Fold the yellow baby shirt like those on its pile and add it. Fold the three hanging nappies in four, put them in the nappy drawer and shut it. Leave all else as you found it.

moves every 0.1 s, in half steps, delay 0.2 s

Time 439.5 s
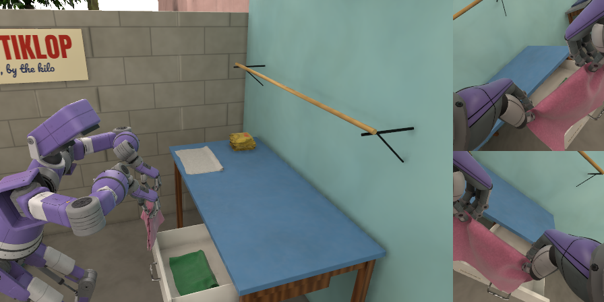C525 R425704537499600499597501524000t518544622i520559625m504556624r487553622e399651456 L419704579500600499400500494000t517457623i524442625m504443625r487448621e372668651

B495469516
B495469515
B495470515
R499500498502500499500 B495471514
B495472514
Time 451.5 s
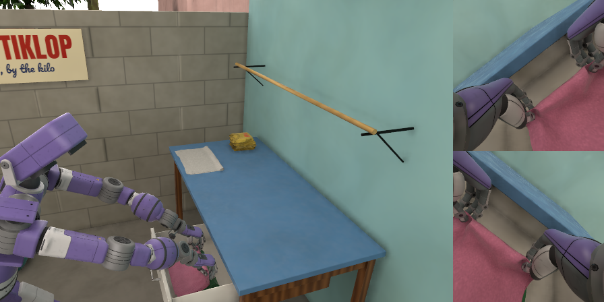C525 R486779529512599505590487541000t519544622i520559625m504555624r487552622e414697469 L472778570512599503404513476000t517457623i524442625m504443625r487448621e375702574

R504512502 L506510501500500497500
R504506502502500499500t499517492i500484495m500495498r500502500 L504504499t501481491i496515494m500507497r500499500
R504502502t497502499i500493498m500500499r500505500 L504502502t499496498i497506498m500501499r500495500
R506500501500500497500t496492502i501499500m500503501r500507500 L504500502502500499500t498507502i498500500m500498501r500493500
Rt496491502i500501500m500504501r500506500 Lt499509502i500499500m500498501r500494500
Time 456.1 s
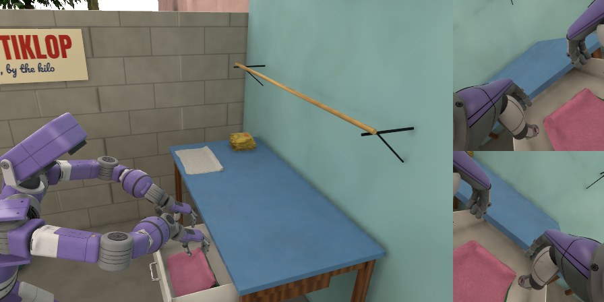C525 R474742525513599506590486540041t514519625i521575626m504575626r488576622e422673444 L460742566514599504404514475041t515481624i521425625m504425626r488425621e366686598

R514480482498480504500 L485480471500480503500
R516476478496474505500 L480476465498476504500
R517474477498472504500 L478474462498472504500
R517476479498470504500e499470486 L477474457498470504500
R517476479498468504500 L476476456498470504500
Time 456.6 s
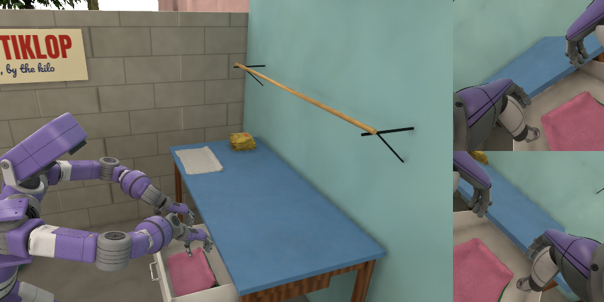C525 R477737521509599505582489556051t515514625i521580626m504580626r488580622e421668439 L455737559510599504409511460052t515487624i521420625m504419626r488419621e369685594

R515478483498470504500 L478482459496472505500
R510486487497474502500t500499500i500501500m500501500r500501500 L479486460498474507500i500499500e527494466
R507488492497474502500 L481490462499476506500e527494466
R502494493497476502500i500502500r500501500 L483494465500476503500t500501500i500499500m500499500r500499500
R501496494497476502500i500501500r500501500 L482496463498476504500
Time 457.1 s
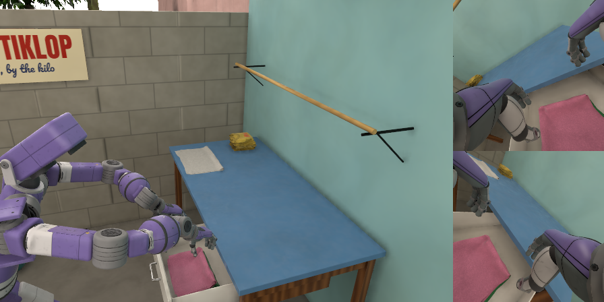C525 R480732517505600505567492574052t515513625i521580626m504580626r488581622e421664437 L450732549506600504421507439052t515487624i521420625m504419626r488419621e375685587

R501494494497474502500t500499500i500501500m500501500r500501500 L481494462497476502500t500501500i500499500r500499500
R501496494497474502500 L481496462497474502500
R499498496498474501500t500498500i500501500m500501500r500501500 L481498462498474504500t500502500i500498500m500499500r500499500e521494461
R499496496497474500500r500501500 L481496462498476504500i500499500e523482462
R499496496496476501500i500502500m500501500r500502500 L482496463498476501500i500499500m500498500r500498500e522478466
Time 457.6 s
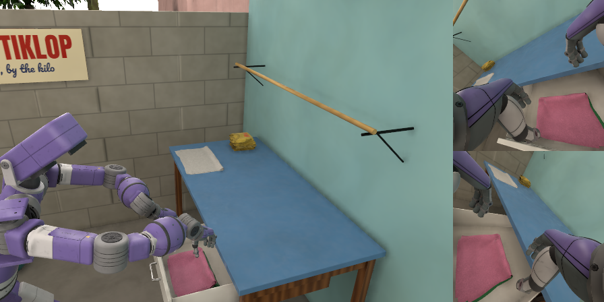C525 R481730515502600503546496589055t515512625i521582626m504582626r488582622e421669438 L444730538502600502439503420054t515488624i521418625m504418626r488418621e382686576

R499498496497478502500i500501500 L482498466498478501500e518480468
R499498496498480501500t500499500i500501500m500502500 L484496469497480502500t500501500i500499500e517482469
R498498497497482500500 L486496473497482502500e513486475
R499498498497486500500t500498500i500501500r500501500 L488498479498486501500t500501500i500498500m500499500r500499500e510490480
R499498498498490501500t500499500 L492498483498490501500i500499500e508490484
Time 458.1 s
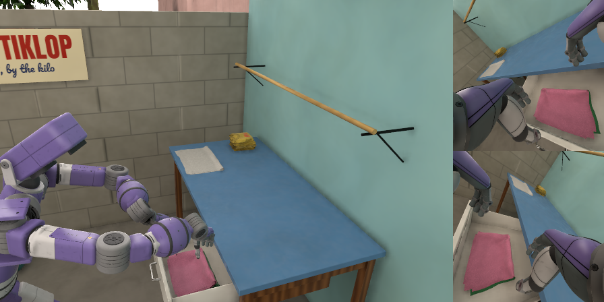C525 R480730514500600502527498596057t515511625i521583626m504583626r488584622e421671441 L439730529500600501456501410057t515490624i521417625m504417626r488416621e386682569

L497498492500494500500e505488491
R500500500500498500500 L499500496
hold
hold
hold
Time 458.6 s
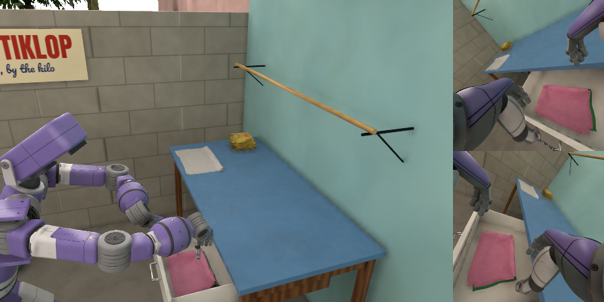C525 R480729513500600500519500598059t515509625i521584626m504584626r488585622e422672443 L437729526500600500463500407059t515490624i521416625m504416626r488415621e387679565

B501501501
B504503502
B508506505
B512509508
B516513511
B520516513
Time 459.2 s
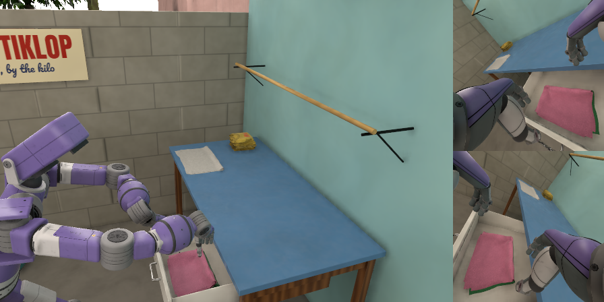C525 R481729517500600501519499598059t515509625i521584626m504584626r488585622e423672445 L439729529500600500464500407059t515490624i521416625m504416626r488415621e388679567

B524519516
B527522518
B531525520
B534527522
B536529525
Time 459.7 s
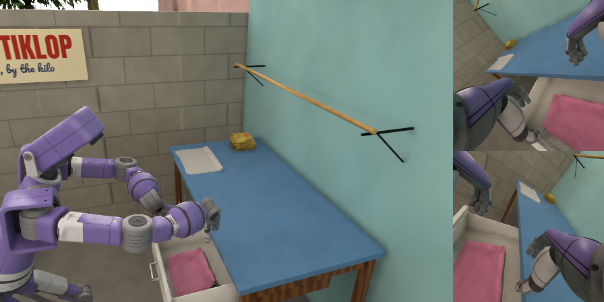C525 R488729541500600501513499599059t515509625i521584626m504584626r488585622e433672464 L445729550500600500470500405059t515490624i521416625m504416626r488415621e392679584

B538532526
B542534528
B544536530
B545537531
B547539531
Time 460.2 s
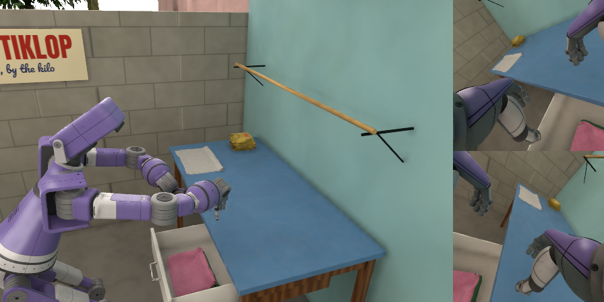C525 R496729581500600500503500600059t515509625i521584626m504584626r488585622e449672498 L452729586500600500479500402059t515490624i521416625m504416626r488415621e396679613

B548539532
B549541533
B549541533
B550541534
B549540533
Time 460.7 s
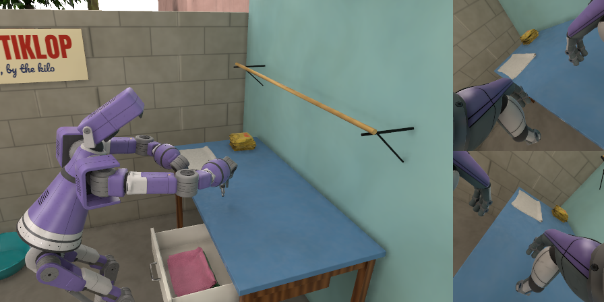C525 R501729632500600500491500600059t515509625i521584626m504584626r488585622e464672543 L457729632500600500491500400059t515490624i521416625m504416626r488415621e398679651

B549540533
B548540533
B547539532
B545537530
B544536530
